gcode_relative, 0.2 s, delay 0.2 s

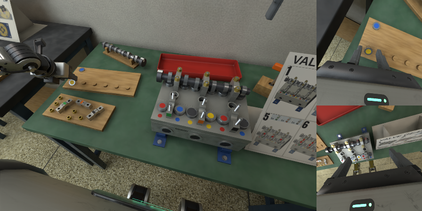R 468 -178 350, 0 0 -100, 0 -100 0, 110. L 451 493 55, 52 17 -84, 26 -96 -4, 42. Base. Head 14 53. Camera 112 18 462, 58 15 -80, 25 -97 0

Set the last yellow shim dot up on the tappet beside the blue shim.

T2 G91 G1 X0.0 Y-0.4 Z-7.5
